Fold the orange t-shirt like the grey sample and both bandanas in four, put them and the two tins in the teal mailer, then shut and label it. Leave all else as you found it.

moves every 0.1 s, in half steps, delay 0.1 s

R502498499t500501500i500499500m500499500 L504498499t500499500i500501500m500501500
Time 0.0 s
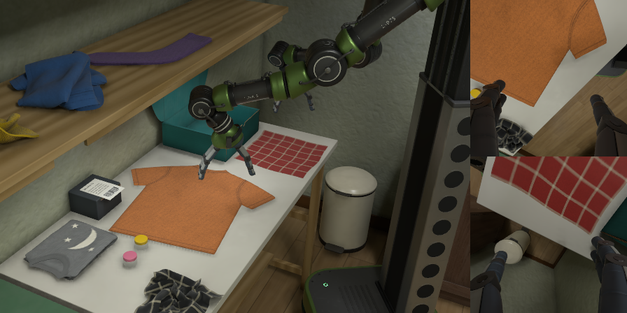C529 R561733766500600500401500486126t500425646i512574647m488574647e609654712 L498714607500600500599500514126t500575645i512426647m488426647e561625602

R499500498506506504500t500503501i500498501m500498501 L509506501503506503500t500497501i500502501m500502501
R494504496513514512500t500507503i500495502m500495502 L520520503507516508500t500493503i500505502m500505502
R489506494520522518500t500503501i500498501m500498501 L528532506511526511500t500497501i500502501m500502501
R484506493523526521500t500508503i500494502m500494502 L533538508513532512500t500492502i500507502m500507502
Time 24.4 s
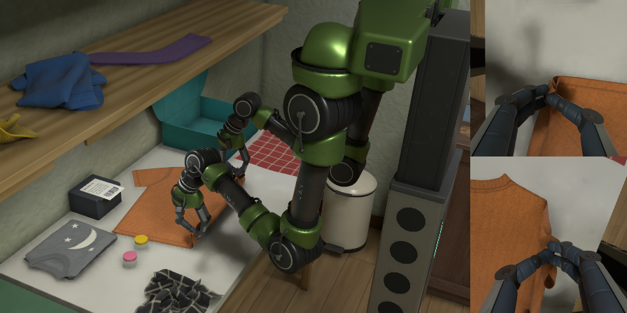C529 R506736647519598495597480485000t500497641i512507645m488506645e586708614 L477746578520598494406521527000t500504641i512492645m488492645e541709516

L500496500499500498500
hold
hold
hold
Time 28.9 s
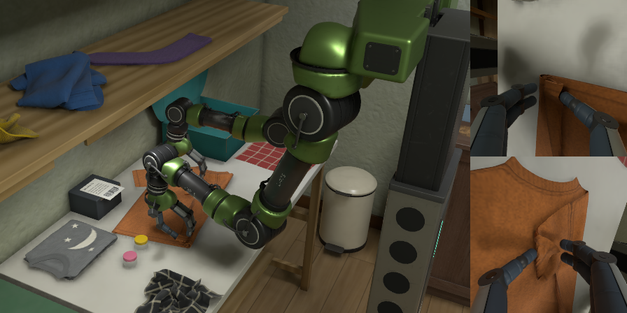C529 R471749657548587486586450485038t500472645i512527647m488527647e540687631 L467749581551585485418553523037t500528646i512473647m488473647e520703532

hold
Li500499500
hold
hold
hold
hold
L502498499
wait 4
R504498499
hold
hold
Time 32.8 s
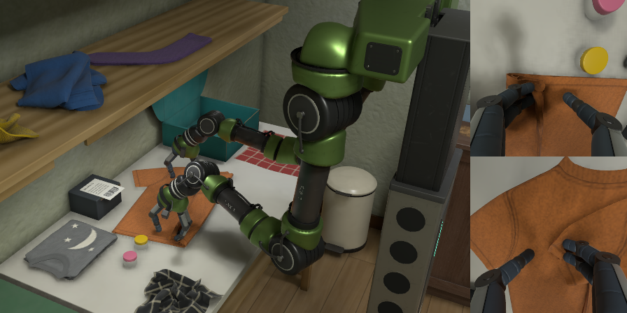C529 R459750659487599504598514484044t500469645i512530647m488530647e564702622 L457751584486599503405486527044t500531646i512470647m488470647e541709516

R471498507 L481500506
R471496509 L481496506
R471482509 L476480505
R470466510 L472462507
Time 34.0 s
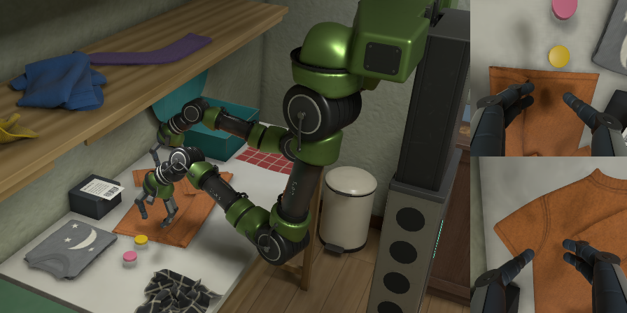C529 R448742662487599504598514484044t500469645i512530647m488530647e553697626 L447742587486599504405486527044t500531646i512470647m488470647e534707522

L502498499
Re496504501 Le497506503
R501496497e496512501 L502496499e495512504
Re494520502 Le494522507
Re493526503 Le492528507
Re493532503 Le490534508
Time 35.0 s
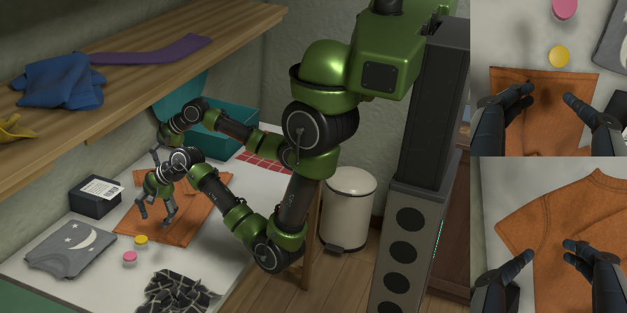C529 R447742662486599504598514484044t500469645i512530647m488530647e552704626 L447742587486599504405486527044t500531646i512470647m488470647e532715524

Re485544506 Le483548516
R502498499e485544506 Le483548516
Re485542506 Le481546518
Re485538506 Le481542516
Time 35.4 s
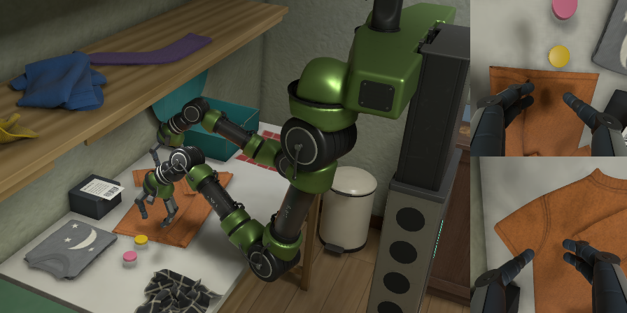C529 R447742662487599504598514484044t500469645i512530647m488530647e550712627 L447742587486599504405486527044t500531646i512470647m488470647e530723526

R502498499e485534506 Le483538516
R502500499e487528505 L502500499e485530512
Re491522504 Le487524511
hold
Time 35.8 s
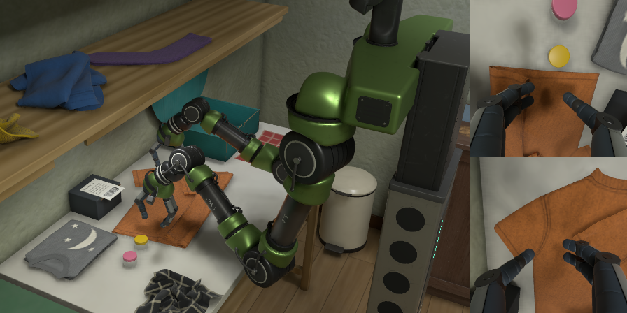C529 R447742662486599504598514484044t500469645i512530647m488530647e548718628 L447742587486599504405486527044t500531646i512470647m488470647e527730528

hold
hold
hold
R487504505499498498500m500499500 L486506501499498498500t500499500i500501500m500501500
R471510509499496496500i500499500 L471510507500496494500
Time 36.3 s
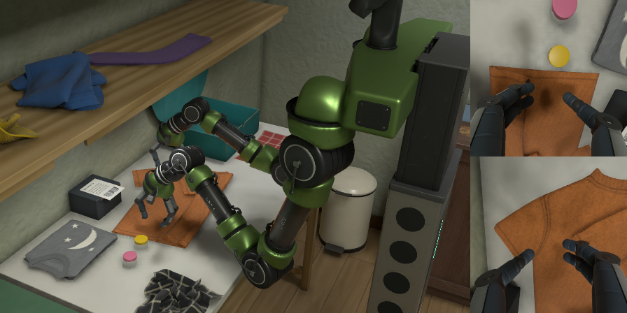C529 R447742662487599504598514484044t500469645i512530647m488530647e547720628 L447742587486599504405486527044t500531646i512470647m488470647e526732529

R460512514499494492500t500504499i500497499m500497499 L457514511499494492500
R457514515499494492500t500502500i500498500m500498500 L453514512499494492500t500499500m500501500
R457514515499494492500t500503500i500497500m500497500 L455514511499494492500t500499500i500501500m500502500
R457512515499494492500t500499500i500501500m500501500 L457512511500494494500m500501500
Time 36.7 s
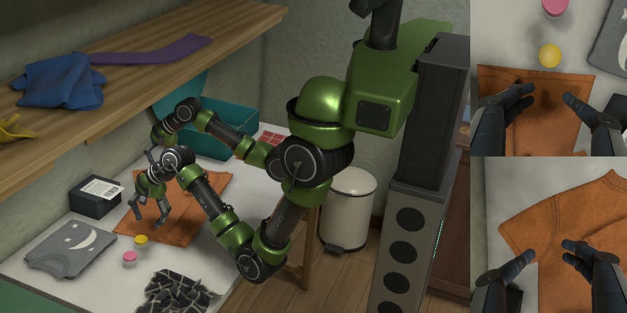C529 R442744664490599503599510487040t500471645i512528646m488528646e542716630 L442744589490599503404490525042t500530646i512471647m488471647e522730532

R457512517498494494500t500500501i500500501m500500501 L455512511500494494500t500496499i500503499m500504499
R457512515498494494500t500500501i500499500m500500501 L455512511498494494500t500498500i500502500m500502500
R457514517498494494500t500504499i500497499m500497499 L453514512497494493500t500497499i500502499m500503499
R455512516499494492500t500501500i500499500m500499500 L455512511497494493500t500500501i500501500m500501500
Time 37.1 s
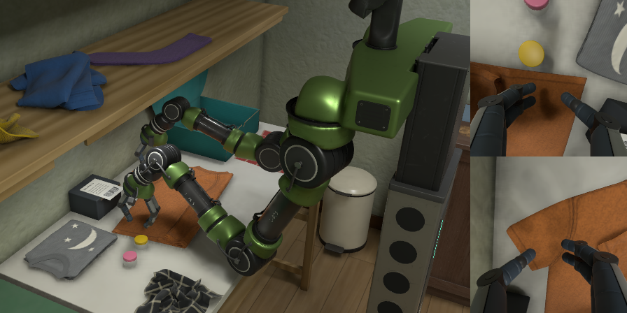C529 R435746667494600501599506490040t500471646i512528647m488528647e534708633 L435746590494600502403494522038t500528645i512472646m488473647e515727536

R455512516499494492500t500501500i500499500m500499500 L455514511499494492500
R458510514500494494500 L457512511500496494500
R471508509499496496500 L471508507500496496500
R487502505 Lt500500499
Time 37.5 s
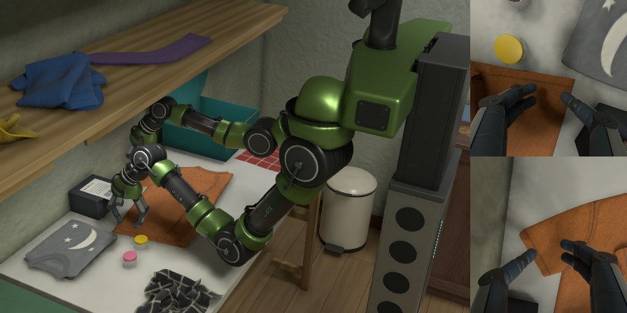C529 R428748669499600500600501493037t500473646i512526646m488527647e525697637 L427748592499600500402499519036t500527646i512474646m488474646e509723540

hold
L500498500
hold
hold
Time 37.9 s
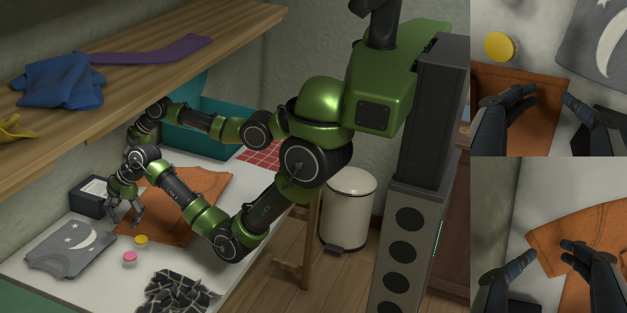C529 R425749670500600500600500495036t500473646i512526646m488526647e523694638 L424749593500600500401500517036t500527645i512474646m488474646e507722540

R503506501 L500506500
R501514504 L501514502
R501520508 L499520503
R501520508 L499520503
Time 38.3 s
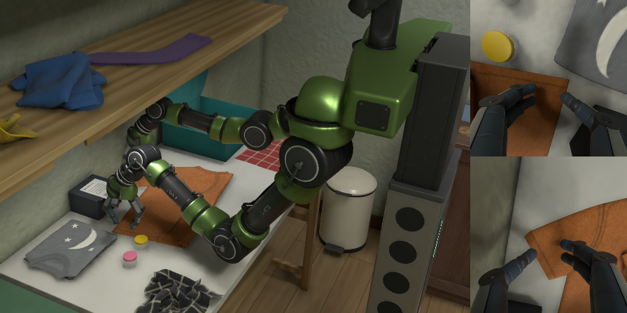C529 R425750671500600500600500495036t500473646i512526646m488526647e523694638 L424750593500600500401500517036t500527645i512474646m488474646e507722540

R500516506 L499516503
R503510501 L500512500
R502506499 L502508499
R504504499 L502506499
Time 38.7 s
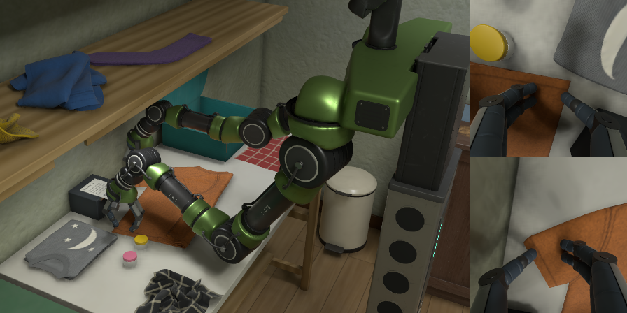C529 R424753672500600500600500495036t500473646i512526646m488526647e522692639 L423753594500600500401500517036t500527645i512474646m488474646e507722540

R504504499
Lm500499500
Rt500499500 Li500500501
L502504499
Lt500498500i500501500m500501500
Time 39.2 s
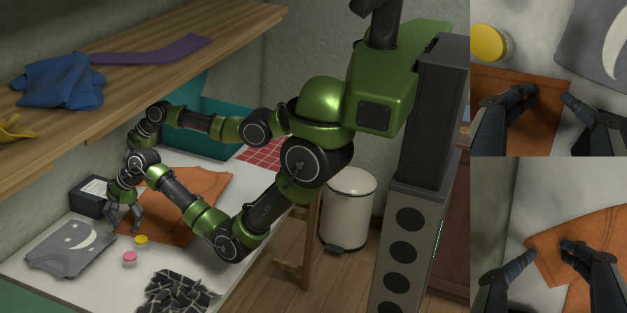C529 R424754672500600500600500495036t500473645i512526646m488526647e522692639 L424754594500600500401500517036t500527645i512474646m488474646e507722540

Lt500495499i500503499m500504499
Rt500502500i500499500m500498500 Lt500489497i500508498m500508498
R506504498t500509498i500494499m500493499 L504504499t500483495i500513497m500513497
R508504499t500516495i500488497m500487497 L506502498t500481493i500516496m500516496
R510504498t500523491i500482494m500481494 L507500497t500486495i500513497m500513497
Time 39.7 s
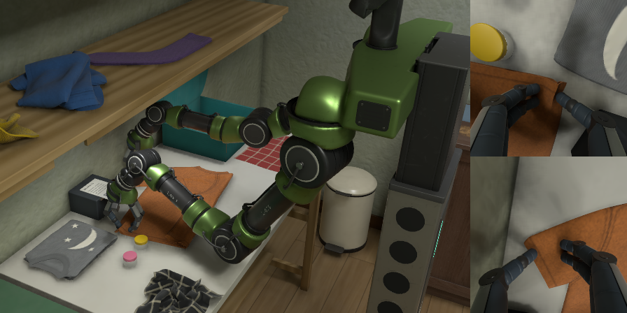C529 R424754672500600500600500495032t500475645i512524646m488525647e522692639 L424754594500600500401500517019t500517642i512481644m488481644e507722540

R510502498t500519492i500484495m500483494 L509500496t500491497i500510498m500510498
R510498498t500511496i500489497m500489497 L510500498t500497500i500506499
R510498498t500506499i500492499m500492499 L510498498t500498501i500504500m500504500
R512498497t500504500i500494499m500494499 L510498498t500499501i500503500m500503500
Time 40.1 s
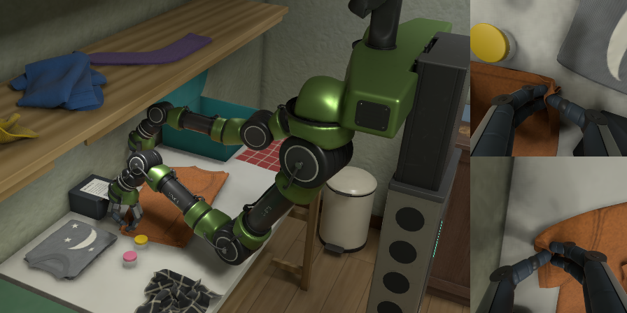C529 R426754672500600500600500495000t500495638i512509642m488509642e524694638 L425754594500600500401500517000t500507639i512490643m488491643e508723540

R512500497t500508498i500492498m500492498 L509500496t500494498i500507498m500507498
R510498498t500507498 L509500496t500493498
R510500498t500510496i500490497m500490496 L507500497t500489495i500510496m500510496
R511500500t500511495m500489496 L508500499t500488495i500511496m500511496
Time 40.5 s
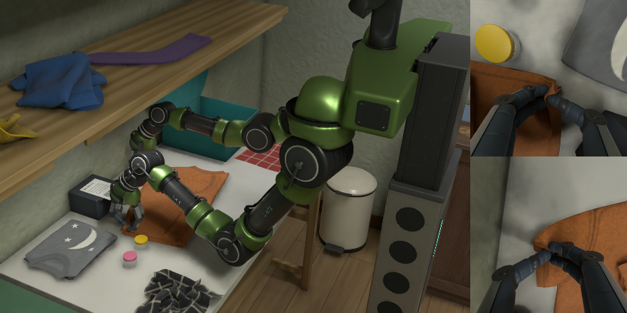C529 R427754672500600500600500495000t500495640i512508643m488508644e525696638 L426754593500600500401500517000t500507641i512492644m488492644e509723539

R511500500i500489495m500488495 L510500498t500488494
R511500500t500512494i500489495 L510500498t500487494i500511495m500512495
R510500498 L509500496i500511495
Rm500488495
